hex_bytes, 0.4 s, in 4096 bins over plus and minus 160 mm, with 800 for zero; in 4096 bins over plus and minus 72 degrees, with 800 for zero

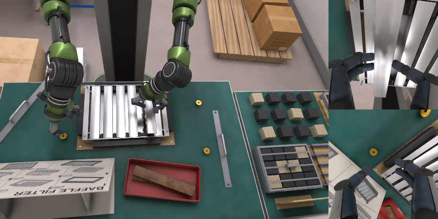R -233 782 320, 0 100 1, 48 -1 88, 53, tips 0 -36 146, 12 34 147, -12 35 147. L 55 814 422, 1 100 0, -99 1 -10, 31, tips 0 24 128, 12 -24 130, -12 -24 130. Base. Camera 877, 12 88 45, 99 -14 0

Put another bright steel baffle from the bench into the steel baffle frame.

80B7E58028068027A19488008008008008008008008008007F18648B38067F880FDF1800800800800800800800800800800800800
